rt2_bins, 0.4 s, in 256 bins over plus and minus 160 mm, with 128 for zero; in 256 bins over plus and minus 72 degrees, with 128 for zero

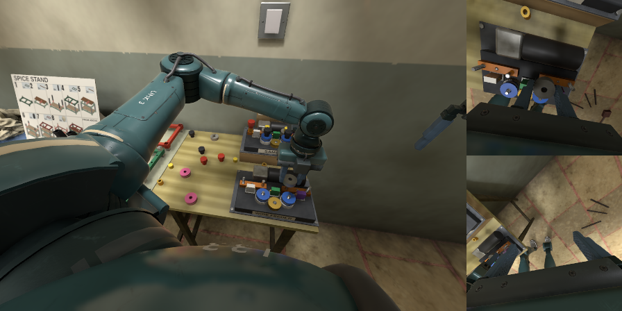R 546 -194 263, 0 0 -100, 0 -100 0, 110. L 435 75 98, 0 0 -100, 43 -90 0, 40. Base. Camera 96 48 479, 59 42 -69, 58 -81 0

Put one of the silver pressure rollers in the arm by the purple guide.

0 128 128 128 128 128 128 0 128 128 124 128 128 128 169 128 128 128
